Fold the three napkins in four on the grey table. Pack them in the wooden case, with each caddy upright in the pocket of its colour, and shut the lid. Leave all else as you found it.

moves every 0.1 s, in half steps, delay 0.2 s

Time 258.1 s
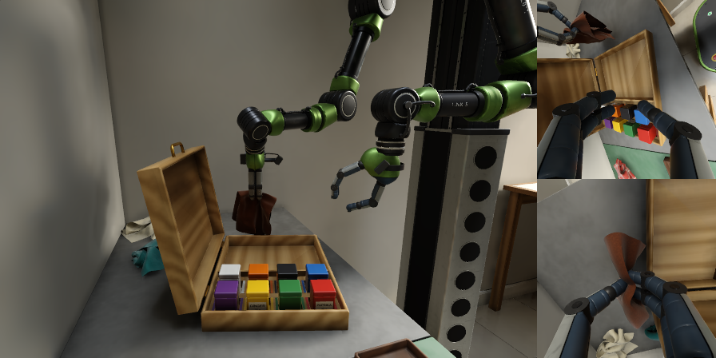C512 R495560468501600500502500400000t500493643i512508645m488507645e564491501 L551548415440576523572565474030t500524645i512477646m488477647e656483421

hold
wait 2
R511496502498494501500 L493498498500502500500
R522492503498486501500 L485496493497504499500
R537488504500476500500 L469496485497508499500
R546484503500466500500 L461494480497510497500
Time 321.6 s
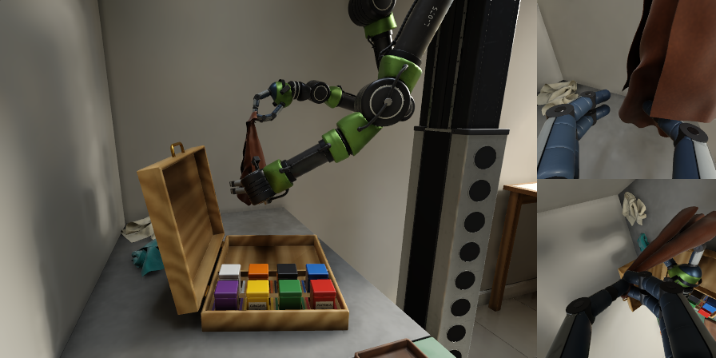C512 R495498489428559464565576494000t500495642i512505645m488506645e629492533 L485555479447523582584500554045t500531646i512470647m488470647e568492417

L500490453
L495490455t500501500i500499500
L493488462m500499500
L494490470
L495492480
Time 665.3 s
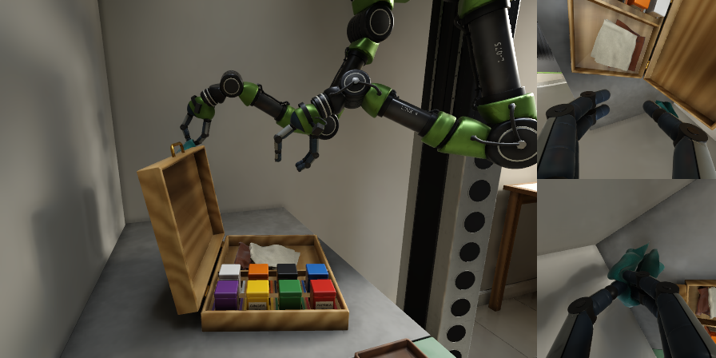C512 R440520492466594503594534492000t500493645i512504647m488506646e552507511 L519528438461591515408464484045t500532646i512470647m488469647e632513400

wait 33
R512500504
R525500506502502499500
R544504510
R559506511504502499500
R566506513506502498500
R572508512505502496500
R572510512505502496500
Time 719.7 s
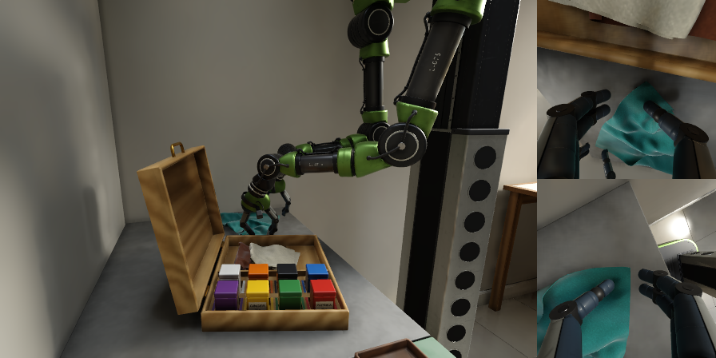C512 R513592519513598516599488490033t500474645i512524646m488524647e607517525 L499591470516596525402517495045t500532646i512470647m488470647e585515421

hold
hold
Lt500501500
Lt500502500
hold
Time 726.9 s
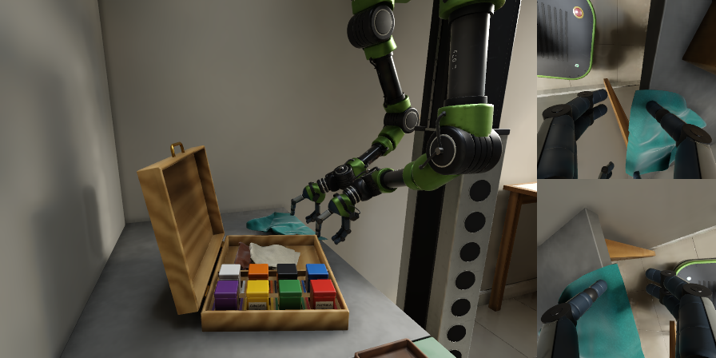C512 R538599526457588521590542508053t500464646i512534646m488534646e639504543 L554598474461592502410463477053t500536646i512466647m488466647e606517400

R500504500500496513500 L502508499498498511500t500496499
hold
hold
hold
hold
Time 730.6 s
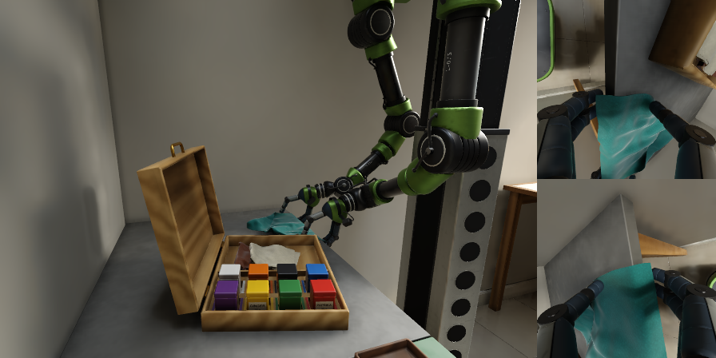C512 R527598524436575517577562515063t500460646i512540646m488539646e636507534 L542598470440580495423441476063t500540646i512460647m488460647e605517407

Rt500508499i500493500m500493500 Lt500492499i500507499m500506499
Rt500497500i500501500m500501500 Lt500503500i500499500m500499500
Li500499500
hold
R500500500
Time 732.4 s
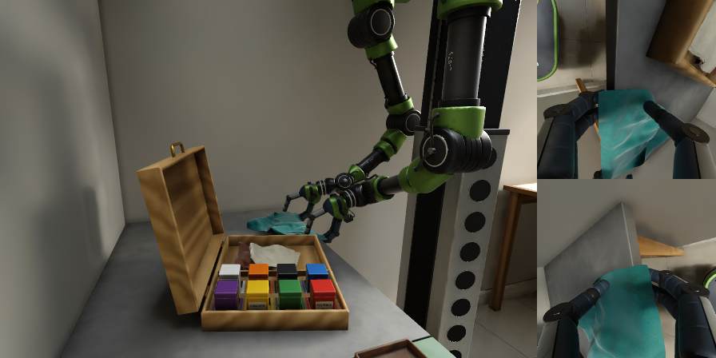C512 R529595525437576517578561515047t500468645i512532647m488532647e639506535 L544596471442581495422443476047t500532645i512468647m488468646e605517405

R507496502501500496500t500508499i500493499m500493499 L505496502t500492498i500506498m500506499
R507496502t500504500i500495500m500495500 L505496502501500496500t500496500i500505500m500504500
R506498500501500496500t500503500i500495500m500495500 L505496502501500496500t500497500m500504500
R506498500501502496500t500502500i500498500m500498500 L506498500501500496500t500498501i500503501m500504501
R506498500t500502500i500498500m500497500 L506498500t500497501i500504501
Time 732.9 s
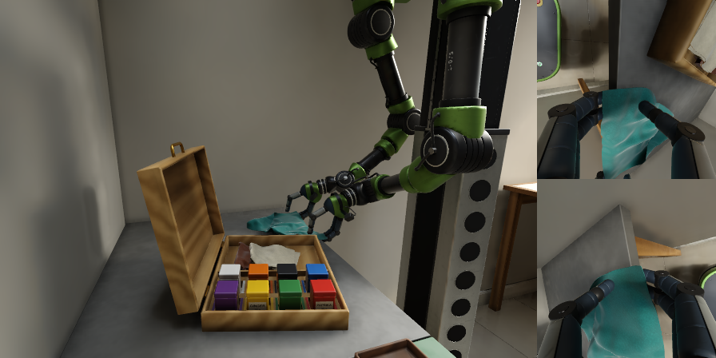C512 R530595525439577518579559514034t500475645i512526646m488526646e640505536 L545595472443582496421444476035t500525644i512474646m488473646e605517404

Ri500498500 L504498501501500497500t500496500i500505500m500504500
R504500501499500498500t500507499i500494499m500494499 L505498502501500497500t500499500i500501500m500501500
R504500501499500498500t500504500i500496500m500496500 L505498502501500497500t500495499i500504499m500505499
R504500501501500496500i500496500m500496500 L504500501501500497500t500497500i500504500m500503500
R504498501t500503501i500497501m500497501 L504500501501500497500t500496500i500505500m500505500
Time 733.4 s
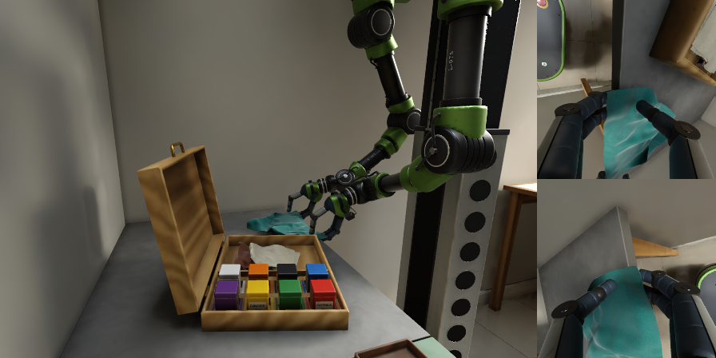C512 R531594525441578518581558514027t500477645i512522646m488522646e640504537 L546595472445583496419446476027t500522645i512479647m488478647e605517403

R504498501i500496501m500496501 L504500501501500497500t500496500i500505500m500504500
R504500501499502498500t500504500i500496500m500496500 L504500501501500497500t500496500i500505500m500505500
R504500501499502498500t500504500i500495500m500495500 L507500502501500497500t500496500i500504500m500505500
Rt500504499i500497499m500496499 Lt500496500i500505500m500504500
R504500501501500496500t500502500i500497500m500497500 L505500502501500497500t500496500m500505500
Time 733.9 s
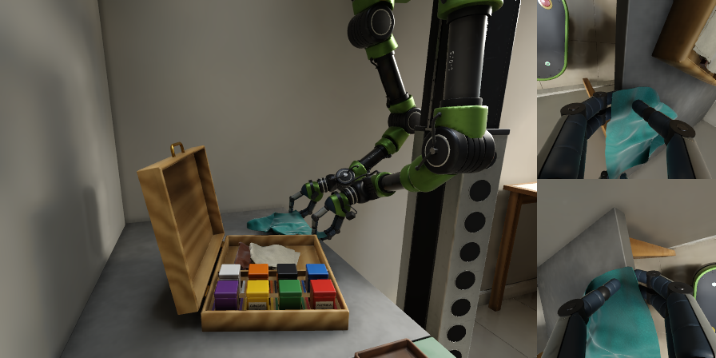C512 R532594525442580518582556513015t500484645i512516647m488515647e641504537 L547595472447584497418448475014t500516645i512485647m488484646e605517403

R504502499t500502499i500498499m500498499 L504500501t500498499i500503499m500502499
Rt500506498i500495498m500495498 L504502501501502496500t500493498i500506498m500506498
R502502499501500497500t500503501i500496500m500495500 L504502501t500496501i500505500m500504500
Rt500502501m500497501 Lt500498501
Rt500502501i500498501m500498501 Lt500498501i500503501m500502501
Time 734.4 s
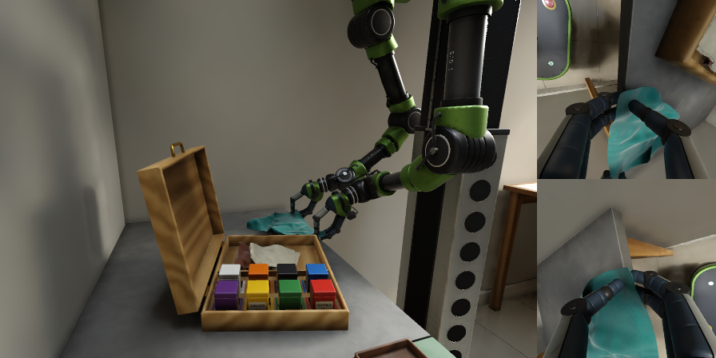C512 R533595525444581518583554513004t500489644i512511645m488510645e641504538 L548595472448585497417449476002t500510644i512491646m488490645e605517403

Rt500504500i500496500m500496500 L502500499t500496500i500504500m500504500
Rt500504500i500496500m500495500 Li500505500m500504500
Rt500504500i500496500m500495500 Lt500496500i500499500m500504500
Rt500504500i500496500m500495500 Lt500495500i500499499m500505500
Rt500505500i500495500m500500499 Lm500506500
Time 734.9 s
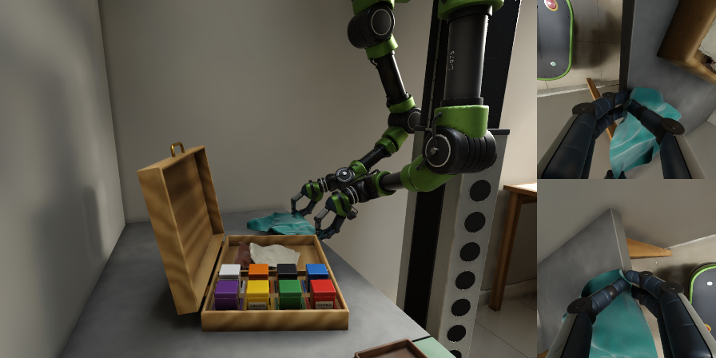C512 R533595526445581519583554513000t500493645i512506646m488506647e641504538 L548595473449586498417450476000t500507646i512495647m488494647e605517403

Rt500506500i500495500m500500499 Lt500496498i500505498m500504498
Rt500505498i500496498m500494498 Lt500489494i500511496m500509495
Rt500508496i500493497m500490497 L497500499t500484491i500515495m500513493
Lt500483491i500514494m500514493
Lt500486493i500512495m500512495
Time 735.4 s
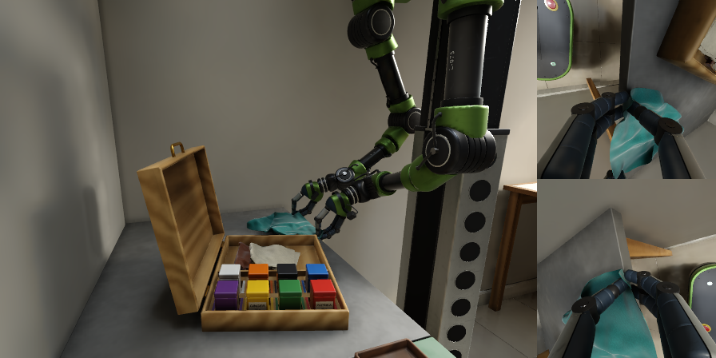C512 R533595526445581519583554513000t500494647i512506648m488506647e641504538 L548595473449586498417450476000t500505646i512495646m488495647e605517403

Lt500490496i500509497m500508497
Lt500493497i500506498m500506498
hold
Lt500493497
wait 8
R500498500
R500496500 L499498498
R500494500 L500496500
R502492499499502498500 L500494500
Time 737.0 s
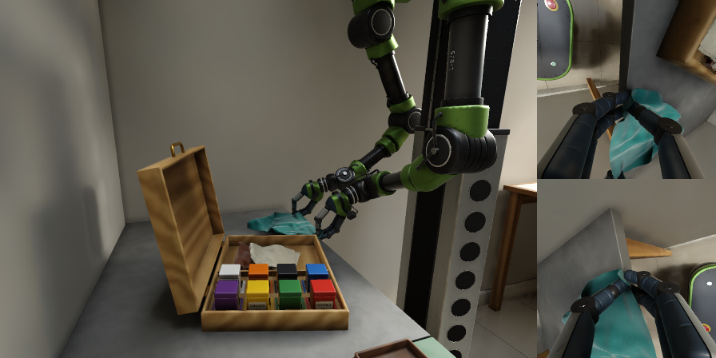C512 R533595526445581519583554513000t500494646i512505647m488505648e641504538 L548595473449586498417450476000t500505646i512495647m488495647e606517403

R502492499 L500492500502500499500
R504490499 L502490499
hold
R502494499i500493497 L502492499499500498500
R502496499t500509496m500491497 Lt500492496i500507497m500507497
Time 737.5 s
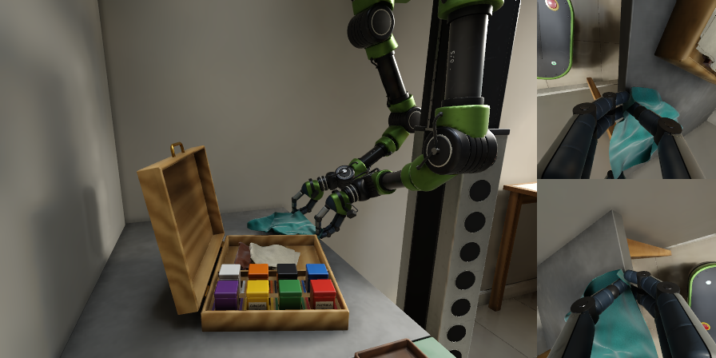C512 R533594526445582519584553512000t500494646i512505647m488504648e642503538 L548594473449586498417450476000t500505646i512495647m488495647e606517402

Rt500510495i500492496m500491496 Lt500491496i500508497
Rm500490496 L502500499500500500500t500490495m500508496
Rt500511495i500491496 Lt500489495i500509496m500509496
Lt500488494i500510496
Lm500510496
Rt500512494m500490495 Lt500487493i500511495m500511495
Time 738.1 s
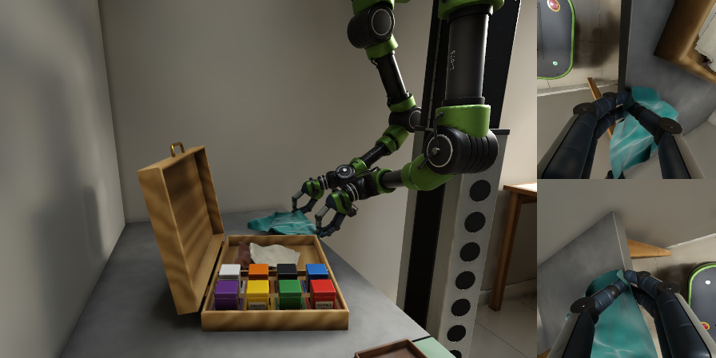C512 R533593526446582519584553512000t500494646i512505647m488504648e642503539 L549593473450586498416451476000t500505646i512495647m488495647e606517401

Ri500491496 Lt500486493
R500498500i500490496m500489495 L499498498t500485492i500512494m500512494
R500492500t500513494 L499492498502500499500i500513494
R498484501501500497500 L497482499503502497500t500484491m500513494
R496470499502502495500i500490495 L495468498505504496500t500483490i500514493m500514493
R493460498504504494500t500513493i500489495m500488494 L490458497506506494500
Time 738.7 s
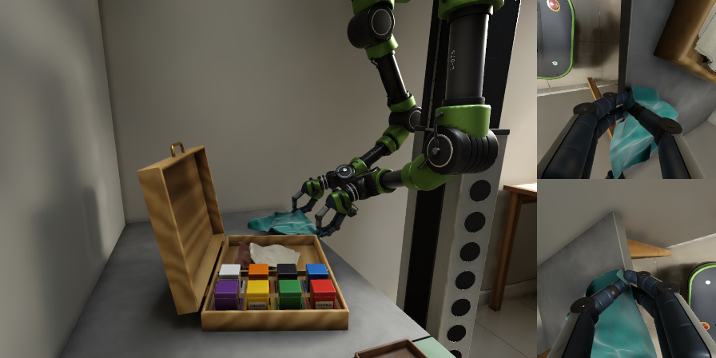C512 R533592526446582519584553512000t500494646i512505647m488503647e643503539 L549593473450586498416451476000t500505646i512496647m488495647e606517401

R487454494506508492500t500514493 L481454494508508493500t500483491
R483456493506508492500 L471454491508508493500
R476460494506508492500 L462458490508508493500
R474462492504508492500t500515493 L459462487506506494500
R471462491504508492500i500488494m500487494 L457462488506506494500
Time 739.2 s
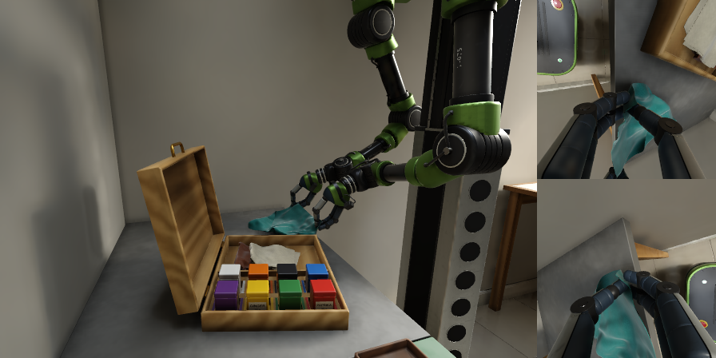C512 R532586525449583522586549511000t500495646i512504647m488503647e643502542 L546586472454588503413455477000t500505646i512496647m488496647e608516396

R473462490504508492500t500515492 L457462488506506494500
R474462492504508492500 L458460489506506494500
R476460494t500516492 L459460491505506496500
R477458495502506495500m500486493 L461458493505506496500
R478456497503506497500i500487494 L463458492503506497500
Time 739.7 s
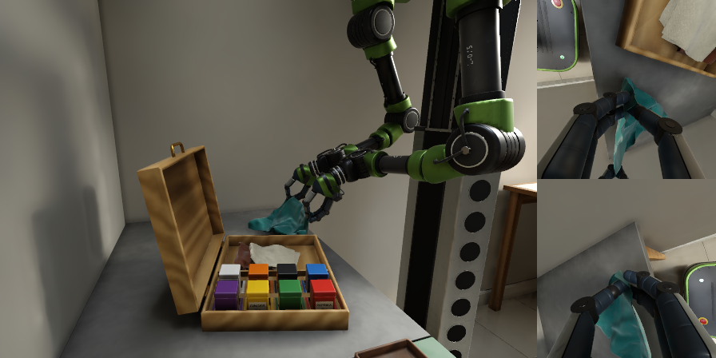C512 R527578524455585527589545507000t500495646i512504647m488503647e639504543 L538578470459591509410461479000t500505646i512496647m488496647e613515393

R480456497503506497500t500516491 L463456492503506497500
R480458497503504497500t500517491 L464456494503506497500
R480456497502504495500 L464456494
R480456499m500485493 L464456496504504499500
R482460498501504497500 L469462496504504499500
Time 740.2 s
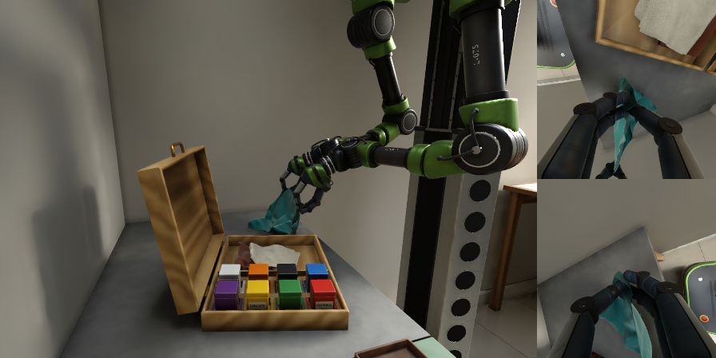C512 R522570524458586530591542505000t500495646i512504647m488503647e637505542 L531570469462592513408465482000t500505646i512496647m488496647e616515394

R487468498501504497500 L475468496504504499500
R493480498 L484478497
hold
hold
hold
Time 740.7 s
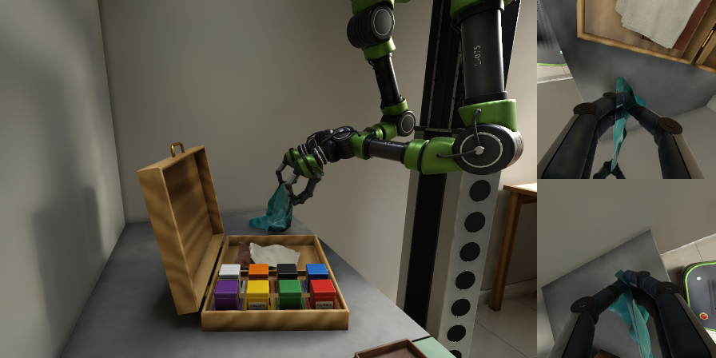C512 R519564523461587532592540503000t500495646i512504647m488503647e635507540 L525564468464592516407466483000t500505646i512496647m488496647e617515397

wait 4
L503500501
L503500501499500498500
hold
hold
hold
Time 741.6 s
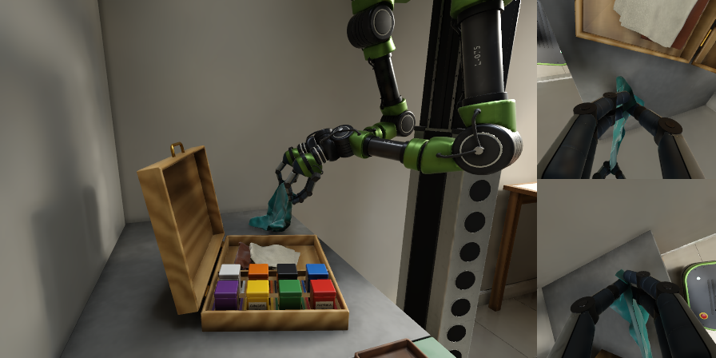C512 R519563523461587532592540503000t500495646i512504647m488503647e634507540 L525563469464592516407466484000t500505646i512496647m488496647e617515397

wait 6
R500488500 L502490499
R500478500 L502478499
R500460500499500498500 L502460499
R502448499 L502448499501502497500
R502440499501500496500 L499440498
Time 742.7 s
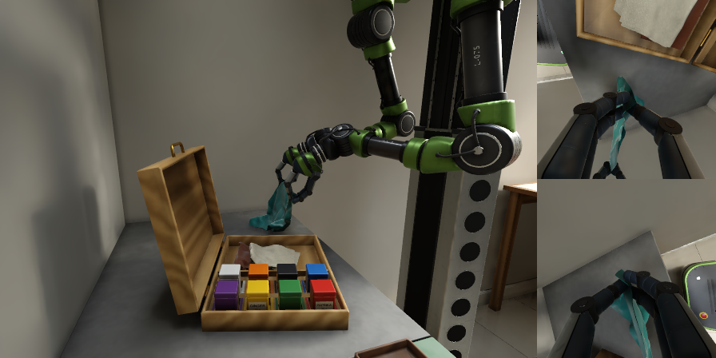C512 R519562523461587532592540503000t500495646i512504647m488503647e635507540 L525562469464592516407467484000t500505646i512496647m488496647e617515397

R502436499 L499436498
R500434500 L500434500499500498500
R500434500499502498500 L502434499499500496500
R503434501499502498500 L502434499
R503434501 L502434499
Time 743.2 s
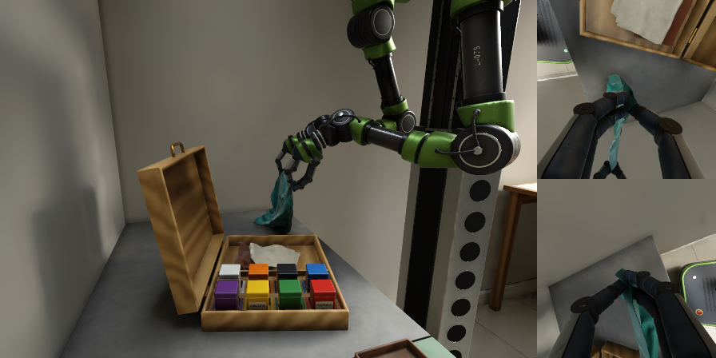C512 R519551523463587532592538503000t500495646i512504647m488503647e635507540 L525551468466592516407468484000t500505646i512496647m488496647e617516398

R506434500 L506434500
R509434501 L509436501
R513434500 L513436502502502499500
R515438501 L515438501
R515446501 L515446501
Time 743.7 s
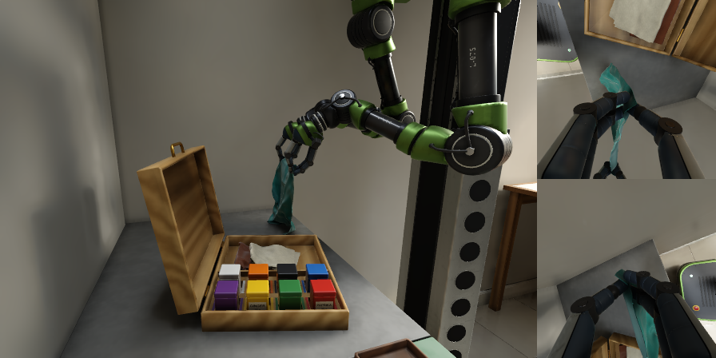C512 R520538524464588532593537502000t500495646i512504647m488503647e635507540 L525538469467593516406469484000t500505646i512496647m488496647e614516400

R513458502 L515458501500500500500
R511472500 L509472501
hold
L502494499
hold
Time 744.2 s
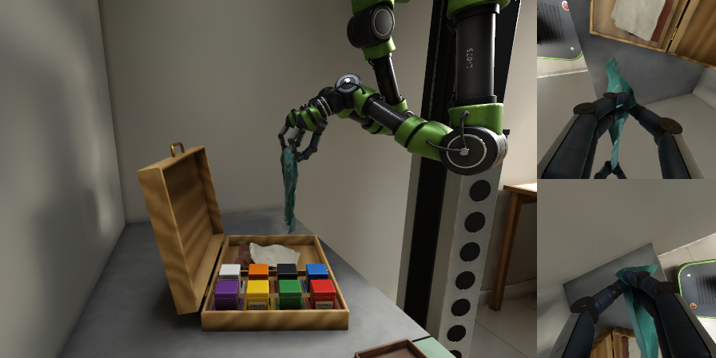C512 R522528524464588532593537502000t500495646i512504647m488503647e635507541 L528528469467593517406470485000t500505646i512496647m488496647e613516401

hold
hold
hold
hold
hold
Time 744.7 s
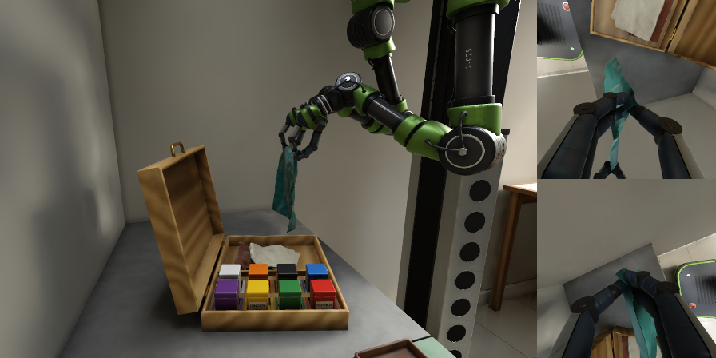C512 R522528524464588532593537502000t500495646i512504647m488503647e635507541 L528528469467593517406470485000t500505646i512496647m488496647e613517402

R502498499
hold
hold
hold
hold
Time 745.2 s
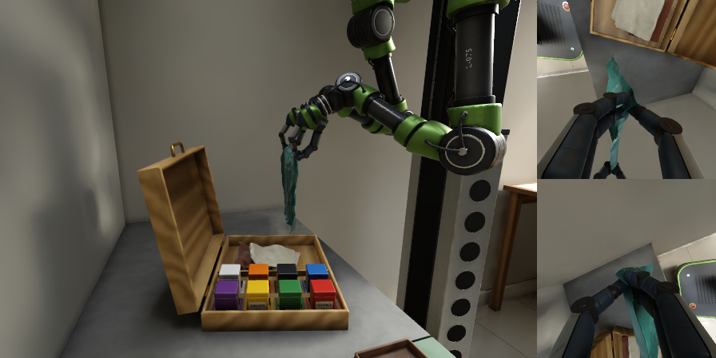C512 R522528524464588532593537502000t500495646i512504647m488503647e635507541 L528528469467593517406470485000t500505646i512496647m488496647e613517402

hold
hold
hold
hold
hold
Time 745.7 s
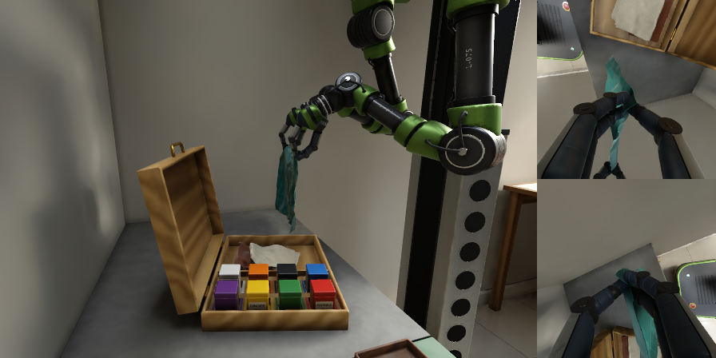C512 R523528524464588532593537502000t500495646i512504647m488503647e635507541 L528528469467593517406470485000t500505646i512496647m488496647e613517402

hold
hold
hold
hold
hold
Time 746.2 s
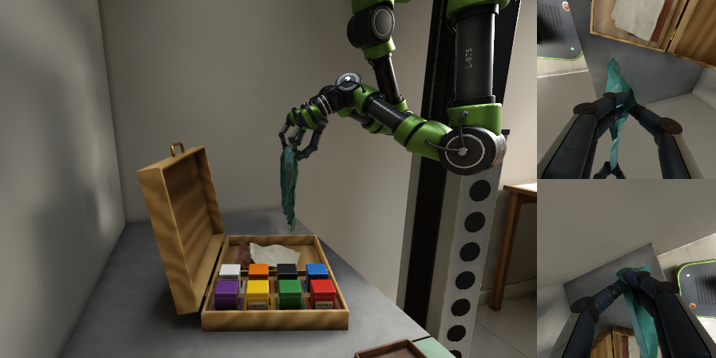C512 R523528524464588532593537502000t500495646i512504647m488503647e635507541 L528528469467593517406470485000t500505646i512496647m488496647e613517402

hold
hold
hold
hold
hold
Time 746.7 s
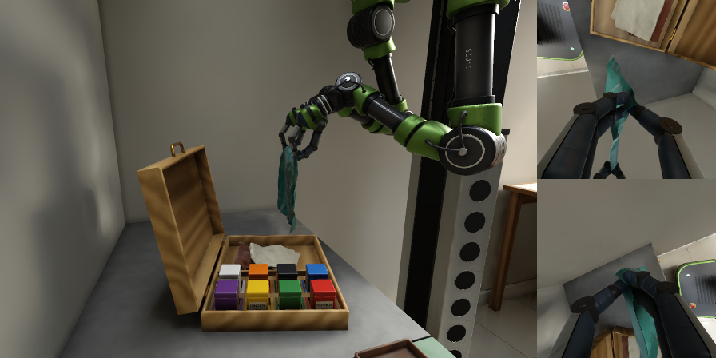C512 R523528524464588532593537502000t500495646i512504647m488503647e635507541 L528528469467593517406470485000t500505646i512496647m488496647e613517402

hold
hold
hold
hold
hold
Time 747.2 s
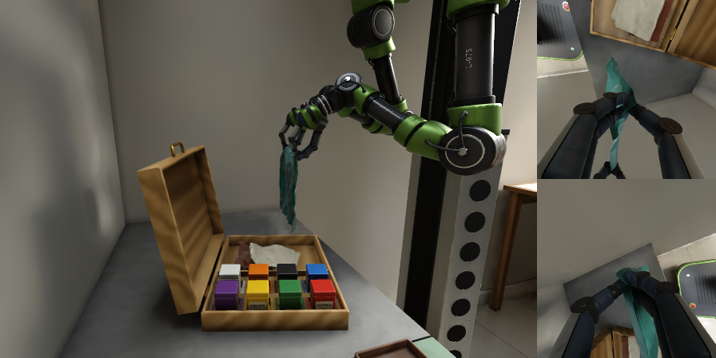C512 R523528524464588532593537502000t500495646i512504647m488503647e635507541 L528528469467593517406470485000t500505646i512496647m488496647e613517402

hold
hold
hold
hold
hold
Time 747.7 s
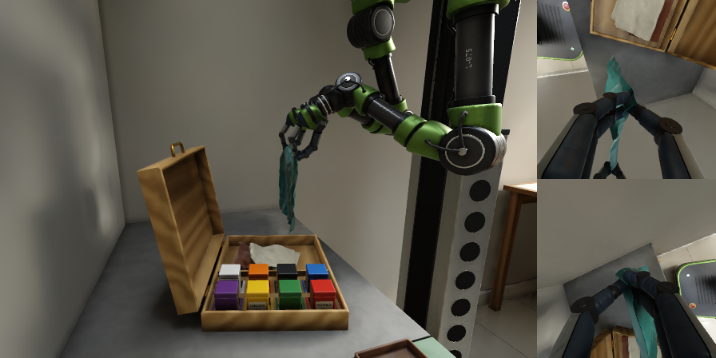C512 R523528524464588532593537502000t500495646i512504647m488503647e635507541 L528528469467593517406470485000t500505646i512496647m488496647e613517402

R497508499 L500506500
R495516498 L496516499
R489528498 L489528498
R482534496502500499500 L482536498499500498500
R473538495 L473538497
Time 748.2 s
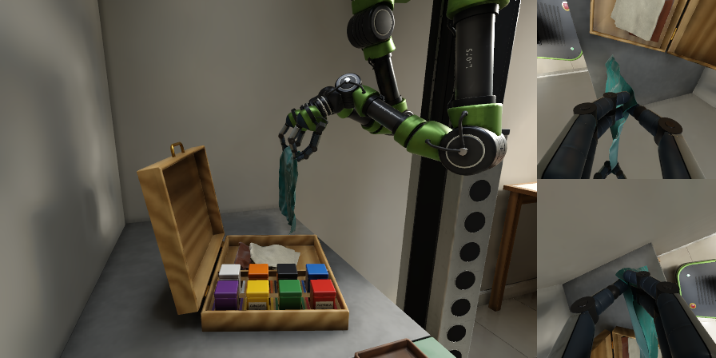C512 R522529524464588532593537502000t500495646i512504647m488503647e635507541 L528529469467593517406470485000t500505646i512496647m488496647e613517401

R466538495 L466536495
R462536494 L462534494
R460534495 L461534493501500502500
R460532495 L462534494
R460532495499498503500 L460532495
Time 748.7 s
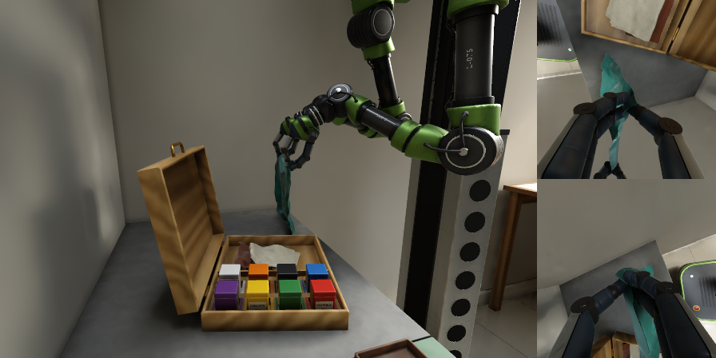C512 R517536523465588533593537502000t500495646i512504647m488503647e631509538 L523536468468593516406471485000t500505646i512496647m488496647e613517403

R460532495 L460532495499498503500
R460532495 L458532496
R460532495 L459532493499498504500
R457530494501500502500 L457532494
R457530494 L459530493
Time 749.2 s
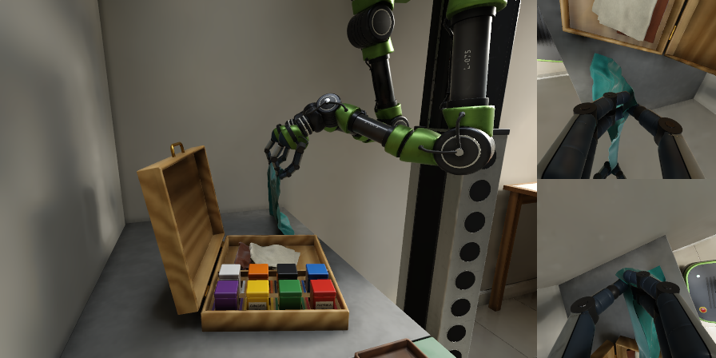C512 R508543522464587532593537503000t500495646i512504647m488503647e626512534 L514543468467593516406469484000t500505646i512496647m488496647e611517406

R457530494501500504500 L457530494
R459530493499498504500 L460530495499500503500
R460530495 L457530494499500504500
R460530495 L460528495
R458530496 L457528494
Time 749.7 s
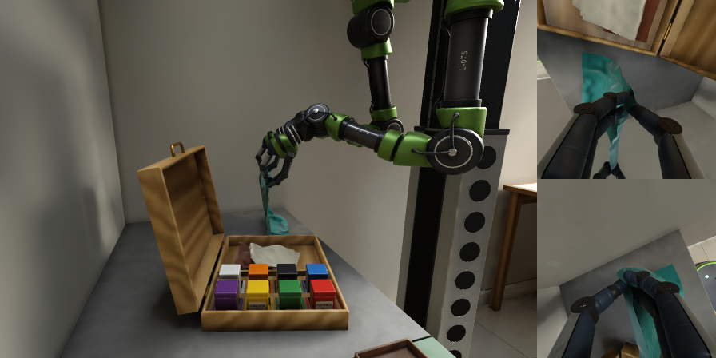C512 R500548522463587533592539503000t500495646i512504647m488503647e619514531 L506548467466593516407468484000t500505646i512496647m488496647e609517409

R457528494501500504500 L460530495501500504500
R457528494 L457530494499500504500
R459528493500498506500 L459530493499498504500
R460530495 L459530493499498504500
R460530495499498504500 L460528495499498504500
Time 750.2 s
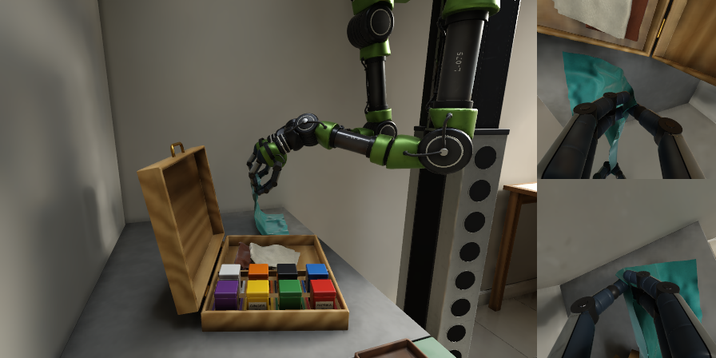C512 R492554521461586533592540503000t500495646i512504647m488503647e612516528 L497554466464592516407466484000t500505646i512496647m488496647e605518412

R458528496 L458528496
R457528494501498504500 L458528496499500504500
R459528493 L457528494499500504500
R464524496501498504500 L464524494
R473518495 L473518497
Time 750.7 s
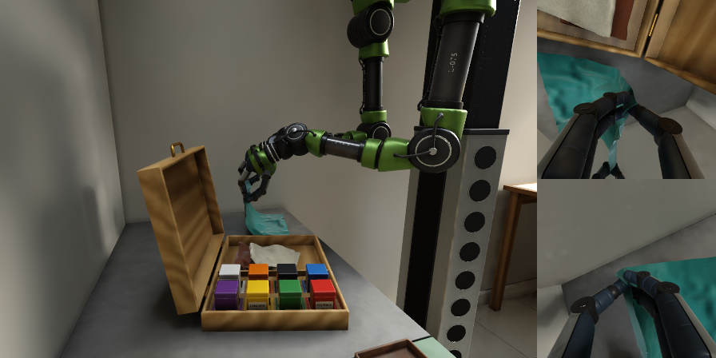C512 R482561520458585532590543504000t500495646i512504647m488503647e605517526 L488561465461591515408464483000t500505646i512496647m488496647e600518415

R484510497 L484510497
R493504498499500503500 L493506498501500502500
hold
hold
L502498499
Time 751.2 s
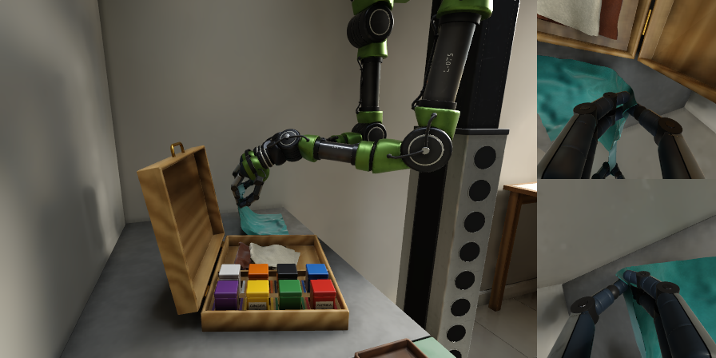C512 R478564519457584532590544505000t500495646i512504647m488503647e601517524 L483564464460590515409463483000t500505646i512496647m488496647e597517416

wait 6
R509502501 L511500500
R518506502 L518504502499498503500
R531512504501500502500 L530510502
R541514507501498504500 L539514503499498504500
R549518506 L546518505499500504500
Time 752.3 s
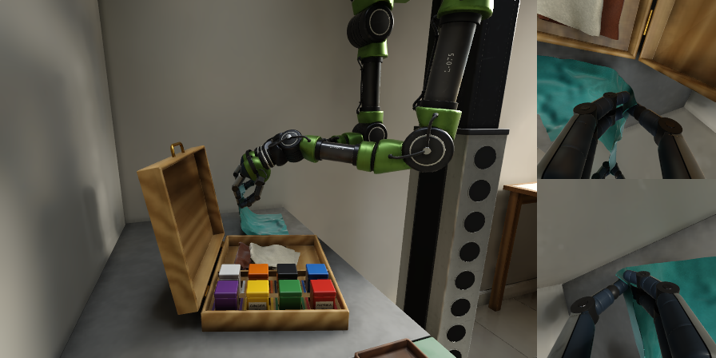C512 R479565519457584532590544505000t500495646i512504647m488503647e602517524 L484565465459590515409462483000t500505646i512496647m488496647e598517416

R551520507500498506500 L549518506500500506500
R551522507500498506500 L548522504498498507500
R551522507501498508500 L548522504499498509500
R551522505501498508500 L548522504499498509500
R551522505501498508500 L546522505499498509500
